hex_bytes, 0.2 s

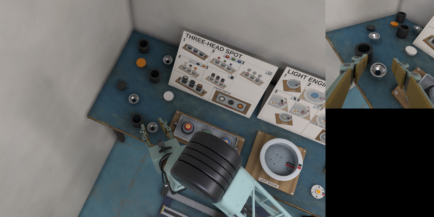R -34 1346 375, -30 59 75, 93 0 37, 70. Base. Camera 1412, 1 95 32, 100 -1 0

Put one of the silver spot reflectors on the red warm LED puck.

7F97FA8017FF8037F6999800800800
